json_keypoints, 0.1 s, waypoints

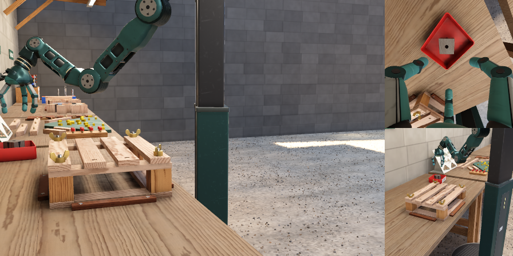R 589 -83 187, 0 0 -100, -79 -61 -1, 94, tips 0 -56 153, 48 28 152, -48 28 153. Base. Camera -21 1452 306, -2 -99 -13, -100 2 0
{"arm": {"points": [588.6, -83.7, 306.8, 634.2, -48.4, 187.1, 544.1, -118.1, 186.5], "thumb": [0.0, -55.5, 152.8], "index": [47.8, 27.6, 152.3], "middle": [-47.7, 27.6, 152.7]}, "base": [0.0, 0.0, 0.000]}

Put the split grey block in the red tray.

{"arm": {"points": [586.2, -82.7, 308.8, 630.4, -48.1, 188.2, 539.9, -118.2, 189.3], "thumb": [0.0, -55.7, 152.8], "index": [49.1, 28.0, 152.2], "middle": [-47.7, 27.5, 152.7]}}
